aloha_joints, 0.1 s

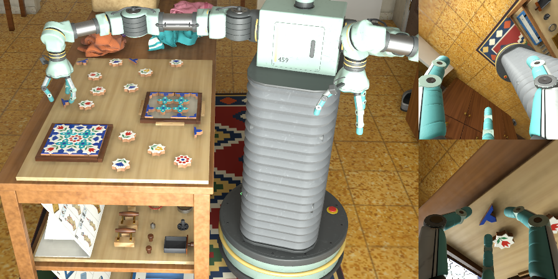R joints 87 83 -94 33 -117 103 -31, 271 -810 50, 0 0 -100, -62 79 0, 67, tips 0 -42 147, 36 20 146, -36 20 146. L joints 108 43 -85 113 -115 125 -61, 425 190 225, 0 0 -100, 0 -100 0, 142, tips 0 82 147, 71 -41 147, -71 -41 147. Torso joints 266. Base. Camera 1850 186 1018, -81 -23 -54, -28 96 1
[1.882, 0.747, -1.480, 1.979, -2.004, 2.180, -1.061, 1.00, 0.000, 0.082, 0.147, 0.071, -0.041, 0.147, -0.071, -0.041, 0.147, 1.521, 1.452, -1.643, 0.576, -2.035, 1.805, -0.537, 0.47, 0.000, -0.042, 0.147, 0.036, 0.020, 0.146, -0.036, 0.020, 0.146, 0.266, 0.000, 0.000, 0.000]

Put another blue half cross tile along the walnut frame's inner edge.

[1.882, 0.747, -1.480, 1.978, -2.004, 2.180, -1.061, 1.00, 0.000, 0.082, 0.147, 0.071, -0.041, 0.147, -0.071, -0.041, 0.147, 1.464, 1.443, -1.643, 0.565, -1.969, 1.759, -0.540, 0.41, 0.000, -0.037, 0.147, 0.032, 0.018, 0.146, -0.032, 0.018, 0.146, 0.266, 0.000, 0.000, 0.000]
